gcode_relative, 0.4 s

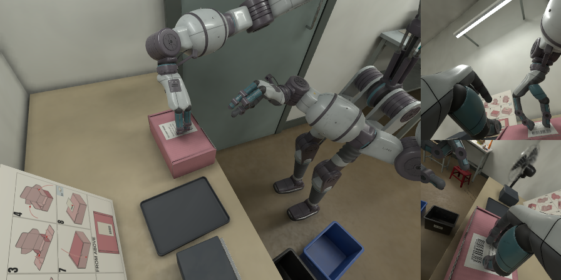R 786 -9 899, 0 1 -100, -2 100 1, 26, tips 20 35 153, 30 81 155, 6 81 154. L 619 41 976, 88 14 -45, -39 -34 -86, 27, tips 21 -25 153, 22 -90 155, 9 -54 93. Base. Camera 892 565 1474, -24 -62 -75, -96 28 7

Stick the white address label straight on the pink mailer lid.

T1 G91 G1 X-28.2 Y-5.5 Z9.0 A0.0 B0.0 C0.0 S26.1
T2 G91 G1 X0.0 Y0.0 Z0.0 A0.0 B0.0 C0.0 S27.1
